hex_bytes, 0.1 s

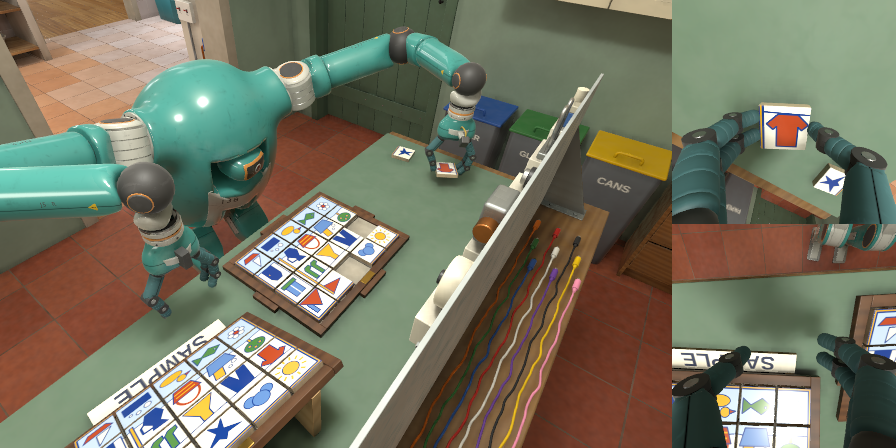R -254 570 431, 0 100 0, 61 0 79, 73, tips 0 -46 146, 12 44 147, -12 45 147. L 305 590 869, 0 100 -1, -100 0 5, 51, tips 0 34 145, 12 -34 147, -12 -34 147. Base. Camera 657, 1 68 73, 100 -2 0

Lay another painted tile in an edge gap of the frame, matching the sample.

8008008008008008006A28008008008008008008008008008C88F07C87F08166F7B75800800800800800800800800800800800800
